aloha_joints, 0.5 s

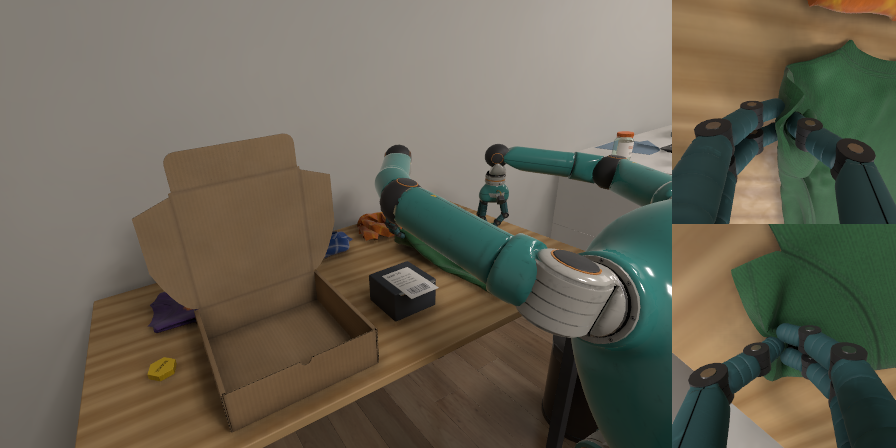R joints 104 64 -59 79 87 -97 -18, 613 -253 818, 1 1 -100, 54 84 1, 0, tips 0 -8 145, 12 2 146, -12 4 146. L joints 129 40 -85 54 -76 85 -46, 674 70 873, 8 -9 -99, 3 -100 9, 0, tips 0 8 147, 12 -7 148, -12 -7 148. Torso joints 322. Base. Camera -165 726 1362, 82 -42 -39, -49 -87 -9
[2.256, 0.697, -1.483, 0.938, -1.330, 1.488, -0.812, 0.00, 0.000, 0.008, 0.147, 0.012, -0.007, 0.148, -0.012, -0.007, 0.148, 1.823, 1.109, -1.027, 1.386, 1.523, -1.694, -0.318, 0.00, 0.000, -0.008, 0.145, 0.012, 0.002, 0.146, -0.012, 0.004, 0.146, 0.322, 0.000, 0.000, 0.000]

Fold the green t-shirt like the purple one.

[2.313, 0.576, -1.494, 0.862, -1.363, 1.528, -0.882, 0.00, 0.000, -0.023, 0.127, 0.012, 0.018, 0.134, -0.012, 0.017, 0.134, 1.818, 1.108, -1.029, 1.385, 1.522, -1.690, -0.319, 0.00, 0.000, 0.019, 0.129, 0.012, -0.020, 0.134, -0.012, -0.017, 0.135, 0.322, 0.000, 0.000, 0.000]
